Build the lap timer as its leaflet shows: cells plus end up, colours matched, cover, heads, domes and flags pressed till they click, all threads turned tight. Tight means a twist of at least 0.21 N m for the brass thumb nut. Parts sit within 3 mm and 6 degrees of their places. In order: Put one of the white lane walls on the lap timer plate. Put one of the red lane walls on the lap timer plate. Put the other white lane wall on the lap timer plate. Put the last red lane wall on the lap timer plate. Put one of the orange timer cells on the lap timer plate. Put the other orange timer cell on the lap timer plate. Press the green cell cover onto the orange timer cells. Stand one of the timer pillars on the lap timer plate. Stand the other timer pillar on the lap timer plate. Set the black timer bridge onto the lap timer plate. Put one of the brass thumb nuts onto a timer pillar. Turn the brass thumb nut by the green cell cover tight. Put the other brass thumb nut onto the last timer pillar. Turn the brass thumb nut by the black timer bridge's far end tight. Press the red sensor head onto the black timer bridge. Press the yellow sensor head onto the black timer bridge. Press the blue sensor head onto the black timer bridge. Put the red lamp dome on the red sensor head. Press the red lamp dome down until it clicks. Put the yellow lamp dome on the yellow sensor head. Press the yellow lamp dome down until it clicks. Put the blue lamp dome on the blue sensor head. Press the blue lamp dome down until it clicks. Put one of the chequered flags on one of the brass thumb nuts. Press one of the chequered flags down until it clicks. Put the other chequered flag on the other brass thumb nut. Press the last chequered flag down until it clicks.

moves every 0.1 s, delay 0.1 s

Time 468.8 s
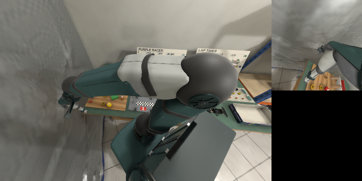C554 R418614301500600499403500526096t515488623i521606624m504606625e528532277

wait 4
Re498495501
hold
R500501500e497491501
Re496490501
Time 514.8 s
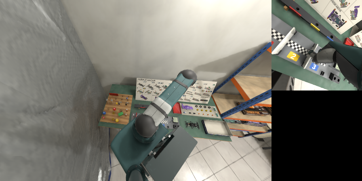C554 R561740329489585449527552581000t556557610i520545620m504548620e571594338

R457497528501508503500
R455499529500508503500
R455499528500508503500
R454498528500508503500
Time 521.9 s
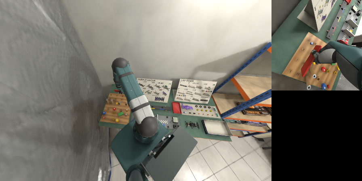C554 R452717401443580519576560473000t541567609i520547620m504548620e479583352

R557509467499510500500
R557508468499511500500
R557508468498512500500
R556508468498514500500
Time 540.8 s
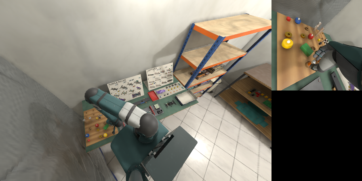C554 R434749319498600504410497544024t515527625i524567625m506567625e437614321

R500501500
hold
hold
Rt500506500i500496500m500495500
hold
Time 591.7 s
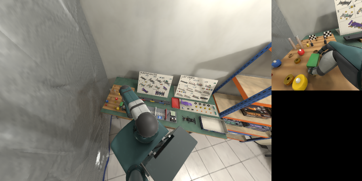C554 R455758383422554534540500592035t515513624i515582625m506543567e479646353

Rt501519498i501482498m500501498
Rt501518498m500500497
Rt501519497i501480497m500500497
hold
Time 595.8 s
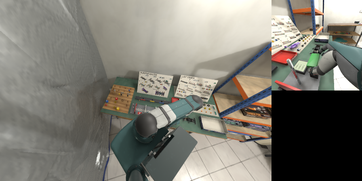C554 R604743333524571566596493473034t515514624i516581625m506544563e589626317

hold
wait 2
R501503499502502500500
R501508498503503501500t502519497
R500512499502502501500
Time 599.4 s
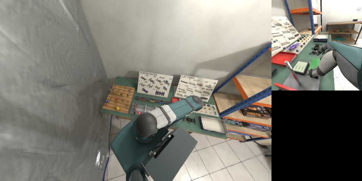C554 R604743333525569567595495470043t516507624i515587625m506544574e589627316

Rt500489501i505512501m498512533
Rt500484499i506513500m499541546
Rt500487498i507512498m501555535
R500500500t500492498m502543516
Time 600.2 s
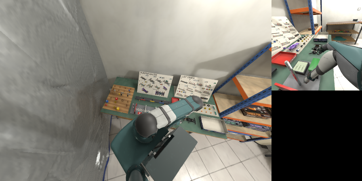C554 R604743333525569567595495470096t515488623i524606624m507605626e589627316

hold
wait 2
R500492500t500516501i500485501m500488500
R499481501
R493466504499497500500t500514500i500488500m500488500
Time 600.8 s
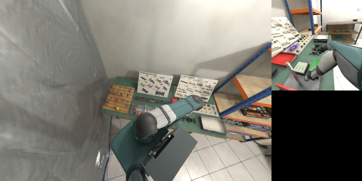C554 R604740333525569567595495470086t515497624i524596626m506599625e589625316

R484457509497494500500t500512500i500489500m500488500
R470462517495489499500t500514500i500488500m500488500
R458474524494484499500t500514500i500488500m500488500
R454486528493482499500t500511500i500488500m500488500
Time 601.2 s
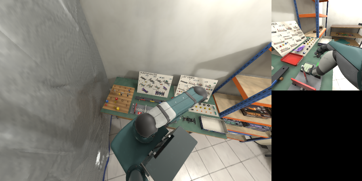C554 R594725338517573566598493482054t515514624i524581625m506584625e587610321

R453494528494481498500t500502500i500495500m500489500
R454498528494480498500t500501500i500496500m500495500
R455499527494480498500t500498500i500499500m500500499
R455499526494480498500t500504499i500496499m500499499
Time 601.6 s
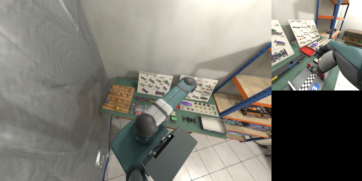C554 R574722349501580561599490511038t516520624i524573625m506573625e577606336

R456499525495480498500t500503500i500499500m500498500
R457499526495480497500t500505500i499497500
R457499525495479497500t500511498i499494499m500495499
R456499525495479497500t499499500i500501500m500499500
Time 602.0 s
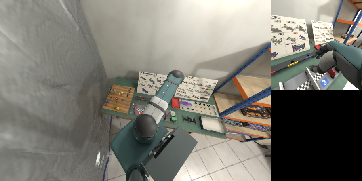C554 R555722359488585552590488541032t516524624i523570625m506572625e562604349

R456499525495480497500
R456498525496480496500m500502501
R455498525496479496500
R454498525496479496500
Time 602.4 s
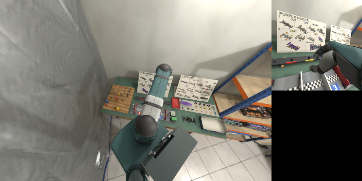C554 R536722369479589540573487568033t515522624i524571625m506571625e543599358

R453498526496479495500
R452498527497479495500
R450499527497479495500
R448498528497479495500
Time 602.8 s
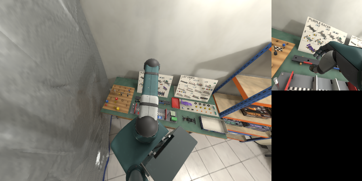C554 R516721380476593527546486588034t514522624i524571625m506571625e524593362

R446498529497479494500
R443498530497479494500
R442498531497480494500
R441498531498480493500
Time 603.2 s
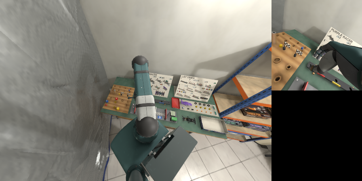C554 R493721392478596515515488598034t514522624i524571625m506571625e505587360

R440498531499480493500
R440498530499482493500
R441498530499483493500
R441498530499483493500
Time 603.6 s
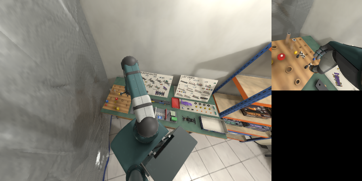C554 R467720406486599507485490598034t514522624i524571625m506571625e490585357

R440498530499484493500
R440499530500485494500
R443503529500486494500
R453518524500488495500
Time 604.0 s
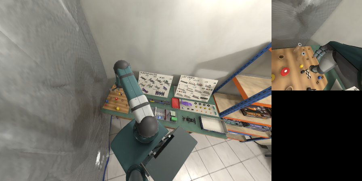C554 R442720419495600504461495592034t514522624i524571625m506571625e479590355

R466531517501491496500
R483531509
R495523503
R500512500
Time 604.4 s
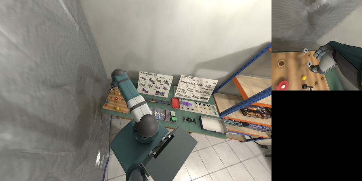C554 R430731425500600503451497587034t514522624i524571625m506571625e472606355

hold
R500500500500500500500
hold
R501500500
hold
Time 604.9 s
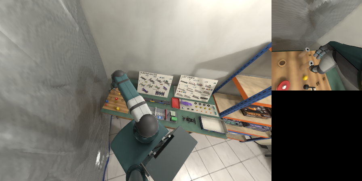C554 R430733425500600503451497587034t514522624i524571625m506571625e472610355

hold
hold
R501506500
R501513501
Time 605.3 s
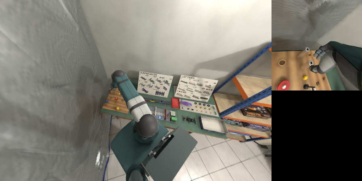C554 R430733425500600504451497587034t514522624i524571625m506571625e472610355

R501521501
R500525500
R500521499
R500514499
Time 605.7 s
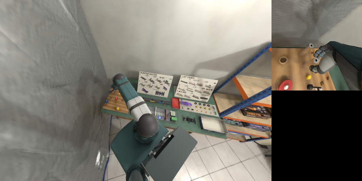C554 R430743425500600503451497587034t514522624i524571625m506571625e472618356

R501507500
hold
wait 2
Rt501505500i500496500m500495500
hold
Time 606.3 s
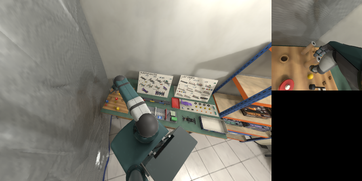C554 R430745425500600504451497587034t514522624i524571625m506571625e472622356

Ri500495500m500495500
Rt500504500i500495500m500495500
Ri500495500m500495500
Rt500503500i500495500m500495500
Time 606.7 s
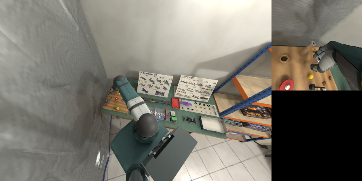C554 R430745425500600504451497587023t515527624i524566625m506565625e472621356

Rt500504500i500495500m500495500
Rt500501500i500495500m500495500
Rt500499500i500500499m500497500
Rt500506499i499498499m500498499
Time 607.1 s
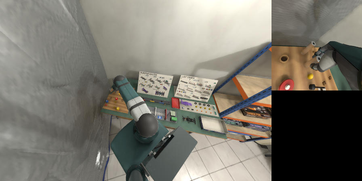C554 R430745425500600504451497587016t515529625i524561626m506559626e472621356

Rt501514496i499496498m500496497
Rt501515495i499494498m500495497
R500496500t501510497m500497498
R500489500m500496499
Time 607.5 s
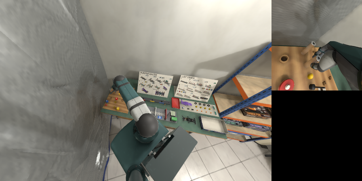C554 R430745425500600504451497587013t515532624i524561625m506558625e472622356

R500479500i499493498
R501470499
R511468490500501500500t501511497i499492498m499496498
R528471476500502500500t501513497i498492498m499495498
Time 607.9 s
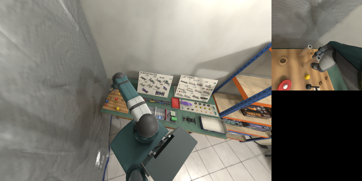C554 R431737425500600504451497587013t515531624i524561625m507558625e472613356

R540475465500504500500t502514496i498491497m499495497
R545479460499504500500i498490497m500496498
R546481459499505499500t502514496i498488497
R546482459499505499500
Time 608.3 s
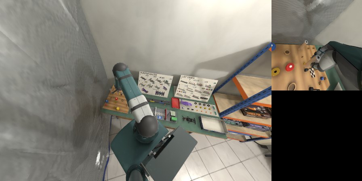C554 R448725409500600504456496590011t515533624i525561626m506556624e479589354

R547482459499506500500
R548482458499507500500
R548481458499507499500
R548481459499507499500i497487495m500499500
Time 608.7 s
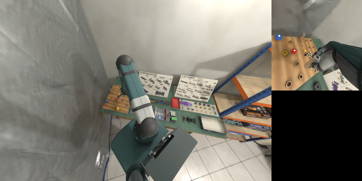C554 R466717393500600504463496593009t514534624i525561626m506554623e485579352

R546483461499508499500
R543484463499509500500
R535487470499508500500
R525491480499505499500t505513496
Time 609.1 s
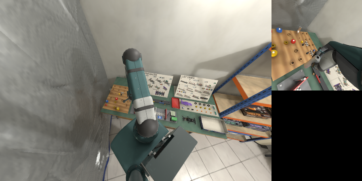C554 R485709376500600504475496597009t514533624i525561626m506554624e495569350

R514496490500503499500
R506499497
hold
hold
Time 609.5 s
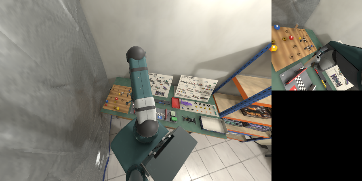C554 R492707370501600504480496598009t515533624i525561626m506554624e499567349

Ri497486495m500500501
hold
hold
hold
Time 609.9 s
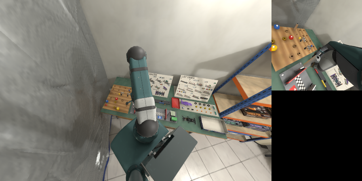C554 R492707370501600504480497598009t515533624i525561626m506554624e500567349

R501503499500503502500
R503507499500505504500
R504510500501507505500
R504511500501507505500
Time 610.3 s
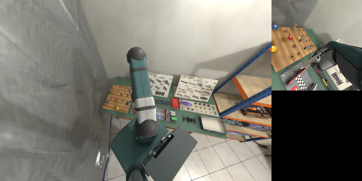C554 R493708370498600504484496599009t515533624i525561626m506554625e500569351

R503510499500505504500
R502509499500503502500
R501508500
R500507500
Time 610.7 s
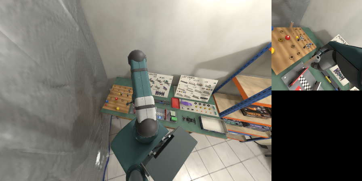C554 R493713370493600505492495600009t515533624i525561626m506554625e501575355

R500504500
Rt505514496m500501500
hold
hold
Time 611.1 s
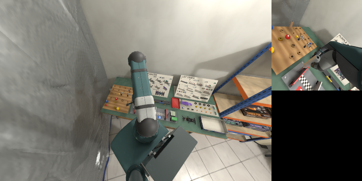C554 R494715370493600505492495600009t515533624i525561626m506554625e500577356

R500504500
R500510500
R500518500
R500525500
